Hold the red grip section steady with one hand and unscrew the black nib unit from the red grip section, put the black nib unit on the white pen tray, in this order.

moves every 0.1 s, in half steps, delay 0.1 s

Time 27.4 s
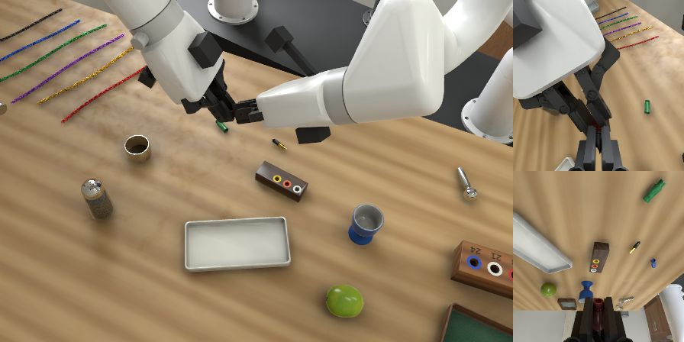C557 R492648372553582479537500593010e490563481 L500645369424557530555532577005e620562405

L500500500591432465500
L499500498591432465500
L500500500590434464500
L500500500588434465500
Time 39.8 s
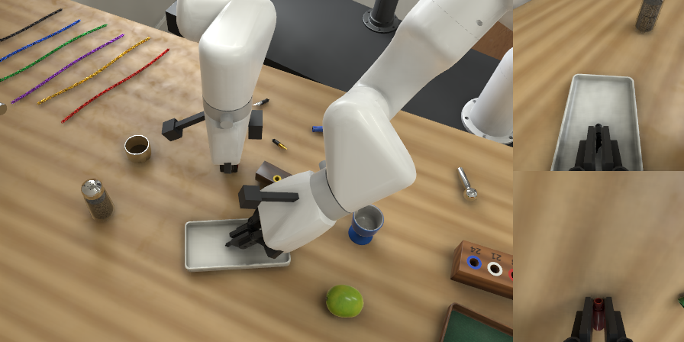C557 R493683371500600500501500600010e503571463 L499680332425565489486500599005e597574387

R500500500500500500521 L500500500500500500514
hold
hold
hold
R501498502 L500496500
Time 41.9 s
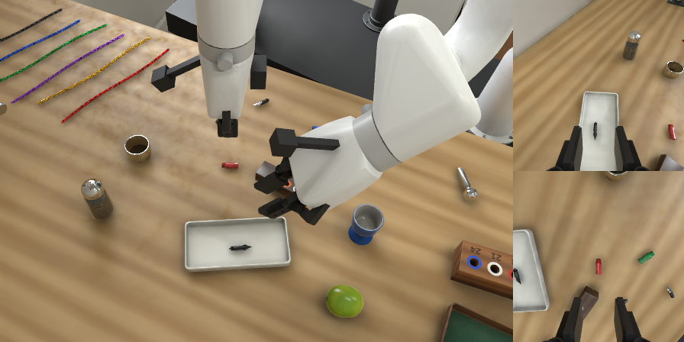C557 R493653371500600500501500600032e498565475 L508649333425566489486500599032e617563401

hold
hold
hold
hold
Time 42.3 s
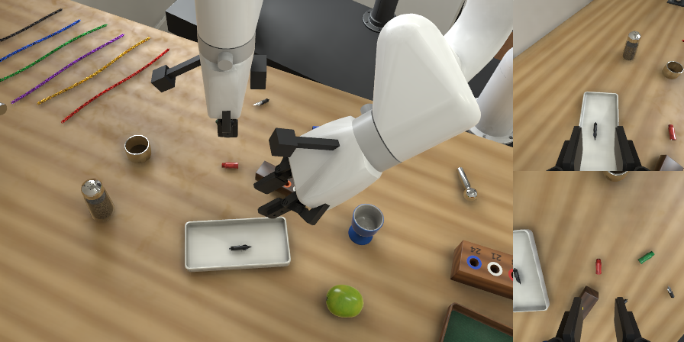C557 R493653371500600500501500600032e498565475 L508649333425566489486500599032e617563401

done
